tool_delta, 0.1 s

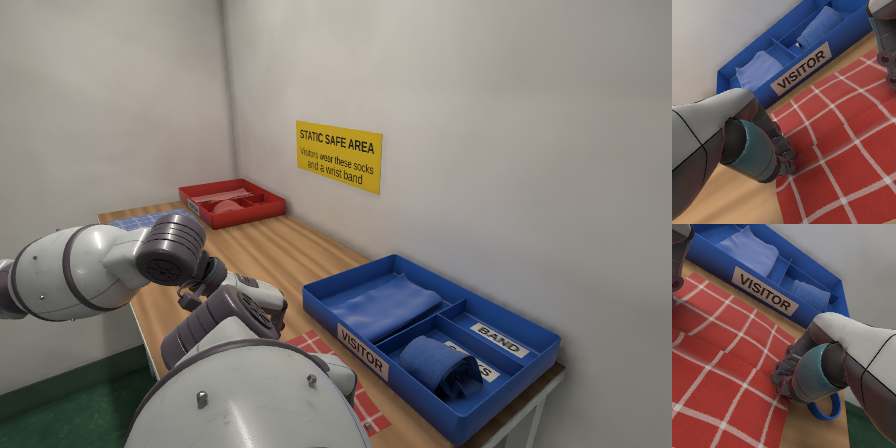R -24 457 368, -2 100 0, 86 1 52, 0, tips 21 54 153, 33 60 154, 7 58 153. L -131 455 537, 1 100 0, -86 1 -51, 0, tips 22 -47 154, 31 -63 155, 6 -58 154. Base. Camera 477, 0 36 93, 100 -1 0

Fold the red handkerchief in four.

R499500503500500500500t505531486i495481490m501493495 L499500504500500500500t504464484i498524489m501509495 B500500500
